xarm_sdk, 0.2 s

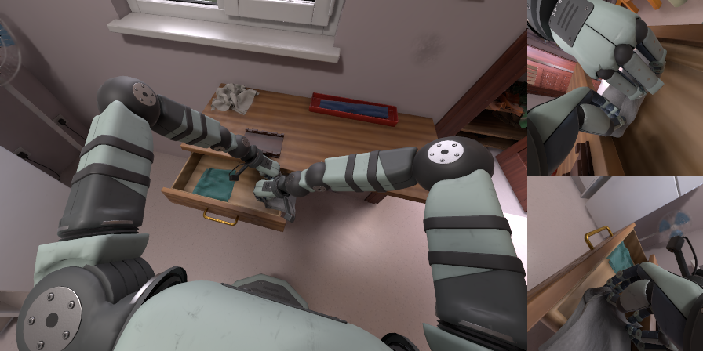R 428 96 779, 19 0 -98, 0 100 0, 0, tips 11 35 103, 23 43 104, 3 48 105, -12 44 103. L 511 98 780, 21 0 -98, 0 100 0, 0, tips 13 -36 103, 14 -49 106, 4 -47 105, -10 -42 103. Base. Head 15 57. Camera 123 19 1411, 52 14 -84, 26 -97 0
right.set_servo_cartesian([427.7, 96.2, 779.4, 179.9, 11.2, 179.7])
right.set_gripper_position(0)
right.move_thumb(11.1, 35.3, 102.7)
right.move_index(23.0, 42.6, 104.2)
right.move_middle(2.9, 48.5, 105.0)
right.move_ring(-11.6, 44.2, 103.1)
left.set_servo_cartesian([511.1, 97.6, 780.3, -179.9, 12.1, 179.9])
left.set_gripper_position(0)
left.move_thumb(13.4, -35.6, 103.1)
left.move_index(13.7, -48.7, 105.5)
left.move_middle(3.7, -46.6, 104.8)
left.move_ring(-10.4, -42.3, 102.7)
base.move(0.0, 0.0, 0.0)
head.move(14.9, 57.0)

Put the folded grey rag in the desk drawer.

right.set_servo_cartesian([427.0, 114.1, 768.6, 179.7, 11.2, 179.7])
right.move_thumb(15.5, 58.2, 90.8)
right.move_index(16.7, 31.6, 98.4)
right.move_middle(3.7, 40.9, 101.3)
right.move_ring(-10.9, 41.2, 101.8)
left.set_servo_cartesian([511.9, 114.2, 767.9, -180.0, 12.2, 180.0])
left.move_thumb(15.9, -58.3, 91.5)
left.move_index(16.3, -31.5, 98.5)
left.move_middle(4.1, -38.6, 100.8)
left.move_ring(-10.1, -42.5, 101.9)
base.move(0.1, -0.1, 0.0)
head.move(14.8, 57.0)
